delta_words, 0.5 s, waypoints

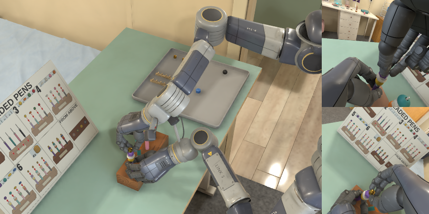R -85 956 811, 0 100 -1, -96 0 29, 4, tips 14 39 124, 24 62 125, 6 55 124, -10 41 61, -21 40 55. L -89 1025 810, -68 57 46, 56 0 83, 4, tips 15 -38 123, 20 -55 125, 5 -59 125, -12 -49 120, -27 -53 109. Base. Camera 1111, 0 70 72, 100 0 0

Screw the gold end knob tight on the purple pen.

R near 2 cw 51 open 2t500498499i500502500m500502500r500500500l500500500 L right 1 tipaway 0 close 4t500485494i500507497m500509496r500499501l500500500 B500500500
